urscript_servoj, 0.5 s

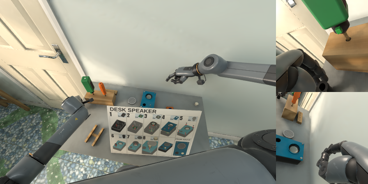R joints 37 93 -68 97 -53 27 127, 512 -332 196, 0 0 -100, 77 64 0, 0, tips 35 78 94, 29 110 121, 6 40 64, -13 37 60. L joints 10 36 -38 90 0 -61 71, 565 270 38, 0 0 -100, -91 -41 0, 17, tips 16 -29 124, 25 -62 125, 6 -62 124, -13 -41 60. Torso joints 769. Base. Head -11 54. Camera 122 -14 733, 57 -12 -81, -20 -98 0
servoj([0.6469, 1.6172, -1.1899, 1.6979, -0.9305, 0.4715, 2.2123]) # right
rq_move(255) # right
set_thumb([0.035, 0.078, 0.094]) # right
set_index([0.029, 0.110, 0.121]) # right
set_middle([0.006, 0.040, 0.064]) # right
set_ring([-0.013, 0.037, 0.060]) # right
servoj([0.1802, 0.6256, -0.6630, 1.5777, -0.0065, -1.0653, 1.2410]) # left
rq_move(209) # left
set_thumb([0.016, -0.029, 0.124]) # left
set_index([0.025, -0.062, 0.125]) # left
set_middle([0.006, -0.062, 0.124]) # left
set_ring([-0.013, -0.041, 0.060]) # left
set_torso([0.769])
set_base([0.000, 0.000, 0.0000])
set_head([-0.1996, 0.9481])

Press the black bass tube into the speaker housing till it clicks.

servoj([0.6491, 1.6188, -1.1897, 1.6990, -0.9314, 0.4736, 2.2148]) # right
set_index([0.029, 0.109, 0.121]) # right
servoj([0.1932, 0.7647, -0.5791, 1.8591, 0.1788, -1.2282, 1.0899]) # left
rq_move(249) # left
set_thumb([0.018, -0.045, 0.119]) # left
set_index([0.024, -0.052, 0.122]) # left
set_middle([0.006, -0.056, 0.121]) # left
set_ring([-0.013, -0.042, 0.057]) # left
set_torso([0.767])
set_base([0.000, 0.000, 0.0003])
set_head([-0.1984, 0.9469])
